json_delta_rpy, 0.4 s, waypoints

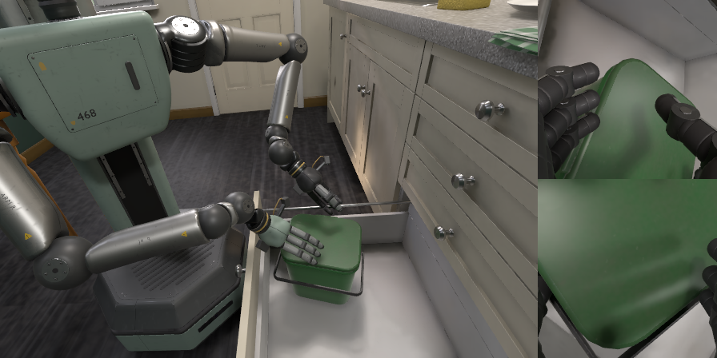R 439 233 204, 30 50 -81, 93 3 36, 121, tips 0 -70 145, 23 68 146, 0 68 147, -23 68 146. L 445 403 247, 76 18 -63, 61 -53 59, 44, tips 0 32 145, 23 -30 147, 0 -30 147, -23 -30 147. Camera 803 -139 810, -63 52 -57, 69 72 -10

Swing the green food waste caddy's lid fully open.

{"right": {"position": {"x": -1.9, "y": 8.8, "z": -4.6}, "rotation": {"roll": -0.5, "pitch": -1.9, "yaw": 6.5}, "grip": 0.93, "thumb": {"thumb_x": 0.0, "thumb_y": 2.4, "thumb_z": 1.1}, "index": {"index_x": 0.0, "index_y": -0.1, "index_z": -0.4}, "middle": {"middle_x": 0.0, "middle_y": 0.1, "middle_z": -0.1}, "ring": {"ring_x": 0.0, "ring_y": -0.3, "ring_z": -0.4}}, "left": {"position": {"x": 0.2, "y": 0.1, "z": 0.1}, "thumb": {"thumb_x": 0.0, "thumb_y": -0.4, "thumb_z": -0.1}, "index": {"index_x": 0.0, "index_y": 0.7, "index_z": 0.2}, "middle": {"middle_x": 0.0, "middle_y": -0.2, "middle_z": 0.2}, "ring": {"ring_x": 0.0, "ring_y": -0.2, "ring_z": 0.2}}}
